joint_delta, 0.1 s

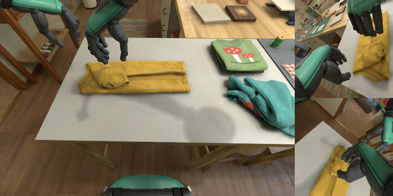R joints 119 21 -97 94 118 -59 -22, 444 89 1003, 1 -10 -99, -1 99 -10, 32, tips 15 23 124, 21 70 125, 4 70 125, -12 71 122, -28 73 109. L joints 54 53 -19 105 84 -85 -18, 526 237 1002, 6 -7 -100, -62 78 -9, 33, tips 15 -23 124, 21 -71 126, 4 -70 125, -13 -71 121, -27 -73 109. Torso joints 204. Base. Head 0 46. Camera 153 0 1240, 56 0 -83, 0 -100 0

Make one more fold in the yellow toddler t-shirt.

R498479502485497501507510t500495500i500505500m500505500r500505500l500505500 L513489494472514488459510t500505500i500495500m500495500r500494500l500494500
